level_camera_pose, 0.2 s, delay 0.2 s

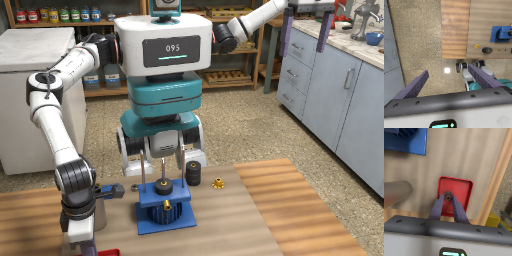R -233 679 513, 0 100 0, 23 0 -97, 28. L 348 285 979, 0 100 0, -93 0 -36, 128. Base. Camera 732, 1 50 86, 100 -2 0
R442670378500600500523500403028 L587571495500600500407500464128 B500500500

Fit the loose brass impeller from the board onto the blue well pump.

R445653381500600500523500403036
